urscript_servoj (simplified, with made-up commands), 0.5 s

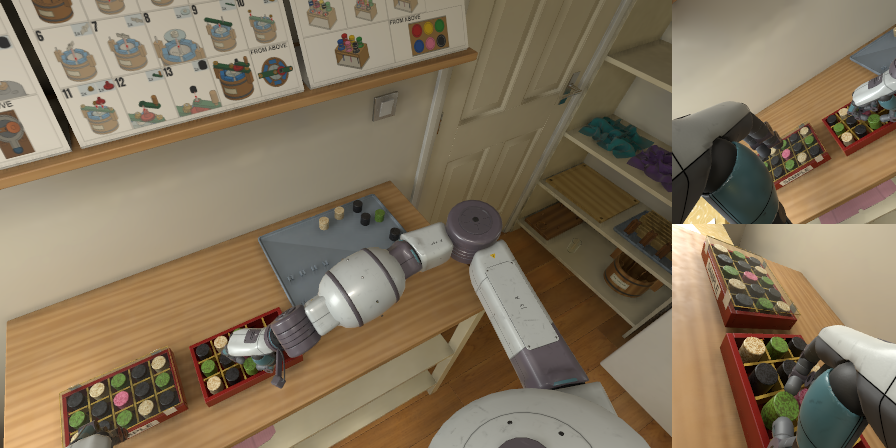R joints 134 18 -102 113 59 -55 64, 635 215 49, 3 3 -100, 71 71 5, 16, tips 24 32 133, 26 82 135, 9 55 81. L joints 98 115 -28 133 107 -76 30, 425 450 331, 0 -1 -100, -100 -1 0, 119, tips 21 14 152, 30 -130 154, 6 -130 154. Torso joints 328. Base. Camera 199 222 1024, 58 -32 -75, -47 -88 1
right: servoj([2.3348, 0.3063, -1.7879, 1.9664, 1.0351, -0.9558, 1.1131])
right: rq_move(221)
right: set_thumb([0.024, 0.032, 0.133])
right: set_index([0.026, 0.082, 0.135])
right: set_middle([0.009, 0.055, 0.081])
left: servoj([1.7146, 2.0032, -0.4963, 2.3192, 1.8751, -1.3251, 0.5207])
left: rq_move(0)
left: set_thumb([0.021, 0.014, 0.152])
left: set_index([0.030, -0.130, 0.154])
left: set_middle([0.006, -0.130, 0.154])
set_torso([0.328])
set_base([0.000, 0.000, 0.0000])

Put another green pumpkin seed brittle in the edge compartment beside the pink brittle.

right: servoj([2.3279, 0.3041, -1.8031, 1.9670, 1.0127, -0.9461, 1.1279])
right: rq_move(229)
right: set_thumb([0.024, 0.034, 0.132])
right: set_index([0.027, 0.078, 0.134])
left: servoj([1.7137, 2.0019, -0.4906, 2.3169, 1.8772, -1.3285, 0.5208])
set_torso([0.327])
set_base([0.000, 0.000, 0.0001])
